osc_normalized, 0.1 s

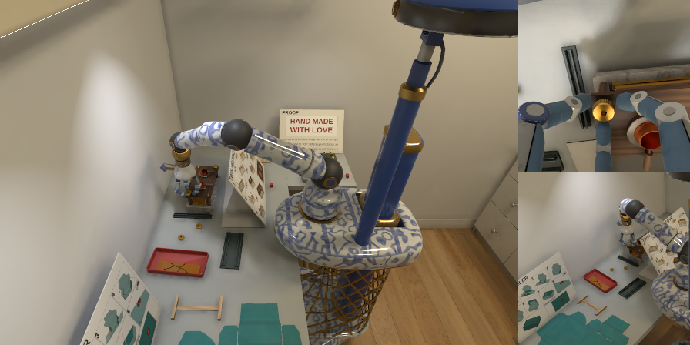R 591 -164 102, -1 0 -100, -63 -78 0, 32, tips 0 -24 146, 21 12 146, -21 12 146. Base. Camera 308 827 993, -1 -78 -62, -100 1 1

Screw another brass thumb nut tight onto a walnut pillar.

[-0.001, 0.004, 0.003, -0.003, 0.006, 0.328, 0.54, 0.000, 0.000, 0.000, 0.000, 0.000, 0.000, 0.000, 0.000, 0.000, 0.000, 0.000, 0.000]
